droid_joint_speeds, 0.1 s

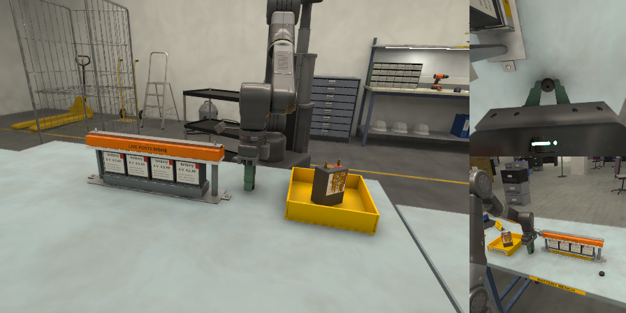R joints -33 36 89 0 55 -81, 499 203 16, 0 0 -100, -92 -40 0, 26. Torso joints 375. Base. Camera 1039 566 321, -75 -58 -33, -62 78 3

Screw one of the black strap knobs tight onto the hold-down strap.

[0.00, -0.05, -0.03, 0.00, 0.08, -0.13, 1.00, 0.001, 0.000, 0.000, 0.00]
